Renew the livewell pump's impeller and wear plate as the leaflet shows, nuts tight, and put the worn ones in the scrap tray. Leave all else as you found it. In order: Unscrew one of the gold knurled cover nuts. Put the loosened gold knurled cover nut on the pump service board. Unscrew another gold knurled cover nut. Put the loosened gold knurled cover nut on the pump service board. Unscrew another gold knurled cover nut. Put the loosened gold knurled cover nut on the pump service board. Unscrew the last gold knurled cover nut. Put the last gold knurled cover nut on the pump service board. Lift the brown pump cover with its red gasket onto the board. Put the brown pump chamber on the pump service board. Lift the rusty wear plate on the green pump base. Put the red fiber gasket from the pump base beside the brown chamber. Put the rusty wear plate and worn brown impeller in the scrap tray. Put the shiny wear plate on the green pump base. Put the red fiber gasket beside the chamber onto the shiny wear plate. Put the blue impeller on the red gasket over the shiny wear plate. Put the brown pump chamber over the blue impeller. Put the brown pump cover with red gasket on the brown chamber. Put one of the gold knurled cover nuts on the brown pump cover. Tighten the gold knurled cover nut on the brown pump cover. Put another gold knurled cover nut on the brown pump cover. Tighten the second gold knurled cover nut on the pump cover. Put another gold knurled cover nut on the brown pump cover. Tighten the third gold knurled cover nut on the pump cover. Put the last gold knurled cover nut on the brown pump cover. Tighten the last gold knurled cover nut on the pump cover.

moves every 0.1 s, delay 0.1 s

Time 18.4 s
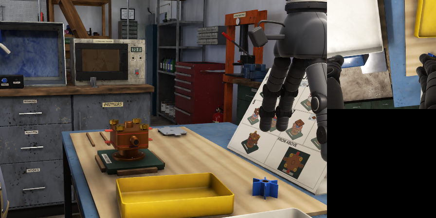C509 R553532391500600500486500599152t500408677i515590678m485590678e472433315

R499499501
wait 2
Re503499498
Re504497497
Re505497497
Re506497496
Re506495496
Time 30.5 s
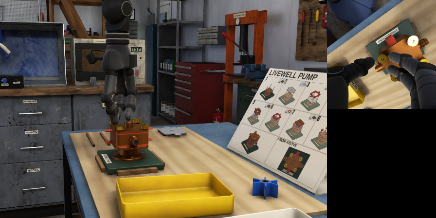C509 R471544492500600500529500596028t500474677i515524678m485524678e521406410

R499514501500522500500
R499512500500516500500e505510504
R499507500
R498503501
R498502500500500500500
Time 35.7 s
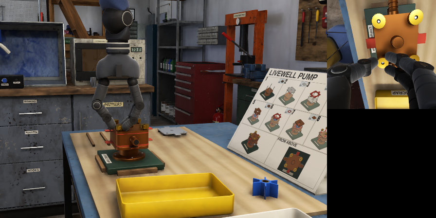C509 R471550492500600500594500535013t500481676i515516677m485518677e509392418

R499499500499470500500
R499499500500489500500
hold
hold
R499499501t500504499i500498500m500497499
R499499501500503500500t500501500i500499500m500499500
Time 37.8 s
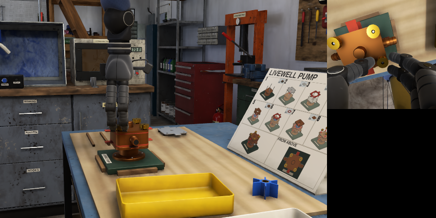C509 R472550493500600500482500402027t500474677i515524678m485524678e519405414

R499499500500548500500
R499499499500547500500e505507496
R499499499500547499500
R499499500500548499500e505507497
R499499500500548500500
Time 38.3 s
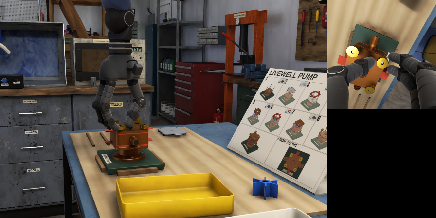C509 R472550493500600500411500454027t500475677i515524678m485524678e521408413

R499499499500547500500e505507496
R498499499500548500500
R497499499500548500500e504506497
R498499499500547500500
R498499500500547500500e504506497
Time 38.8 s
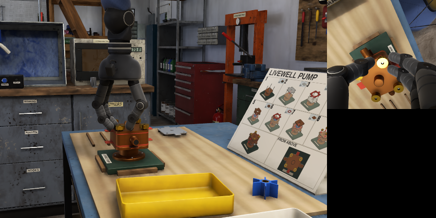C509 R472550492500600500409500541027t500475677i515524678m485524678e523411412

R498499500500547500500
R497499500500547500500e504506497
R497499500500548500500
R497499501500548500500e504507498
R498499501500548500500
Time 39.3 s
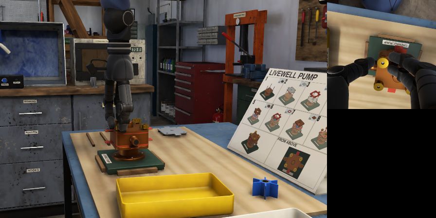C509 R471550492500600500476500597027t500475677i515524678m485524678e525414411

R498499500500547500500e503506498
R498499500500546500500
R498499501500531500500
R498499501500513500500
hold
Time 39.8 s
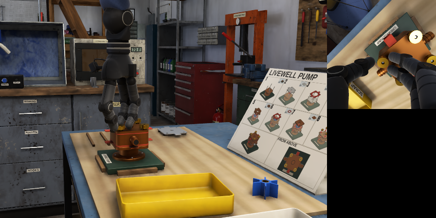C509 R471550492500600500546501589027t500475677i515524678m485524678e526416411

hold
Rt500503500i500498500m500498500
Rt500505500i500496500m500495500
Rt500505500
Rt500505500i500496500m500495500
Rt500504500i500496500m500495500
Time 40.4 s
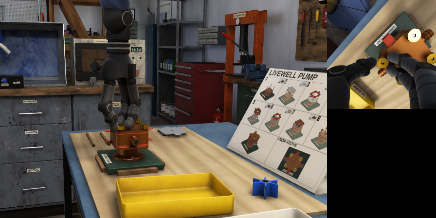C509 R471550492500600500547501588017t500480677i515520678m485519678e526416411

Ri500496500
Rt500502499i500501500m500499499
R499499501500496500500t500504498i500499499m500498498
R499499500500480500500t500507497i500497499m500495498e499498498
R499499500500462500500t500508497i500496499
R499499501500454500500i500496499e499496498
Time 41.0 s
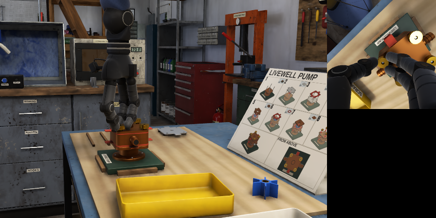C509 R471550492500600500528501596013t500482676i515518677m485518678e525415411

R500499501500452500500m500494498
R499498501500452499500e498495498
R499499501500452499500
R499499501500452500500e498495499
R499499501500452500500
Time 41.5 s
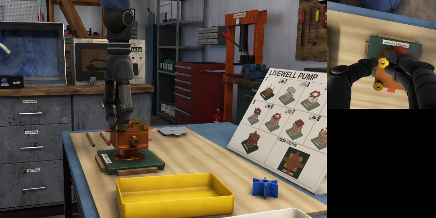C509 R472550492500600500441500581012t500482676i515517677m485517677e524412411

R499499501500452500500e498496499
R499499501499452500500
R498498501499452500500e498496500
R498499501500452500500
R498499501500452500500e498496499
